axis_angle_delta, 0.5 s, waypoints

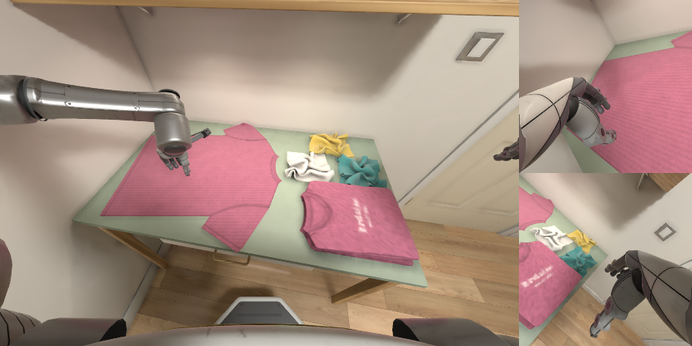R 372 -563 1100, 0 0 -100, 100 0 0, 104, tips 9 -10 133, 25 112 135, 7 113 135, -11 113 131. L 564 269 919, 0 0 -100, -67 -74 0, 43, tips 14 -21 134, 25 -80 136, 6 -80 135, -11 -81 131. Base. Head 0 49. Camera 132 -1 1386, 66 0 -75, 0 -100 0

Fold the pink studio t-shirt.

right position: 0.1 0.0 0.0; rotation: -0.93 -0.36 -0.08 0.1
left position: -4.9 17.8 -2.6; rotation: 0.01 0.00 1.00 22.6; gripper: 4.3; thumb: 0.0 0.0 0.0; index: 0.0 0.1 0.0; middle: 0.0 0.0 0.0; ring: 0.0 0.0 0.0
base: -0.2 0.0 0.0
head: -0.1 0.0
